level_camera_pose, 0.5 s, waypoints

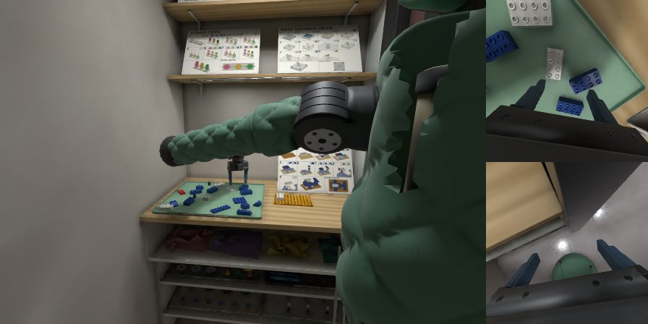R 586 447 780, 11 94 32, 95 0 -32, 110. L -27 415 1312, 1 100 -1, 93 -1 37, 80. Base. Camera 472, 0 22 98, 100 0 0
R646612445511594532595500468110 L493604578501600499593499537080 B500500500

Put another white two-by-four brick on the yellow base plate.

L465604595500600500582500557080
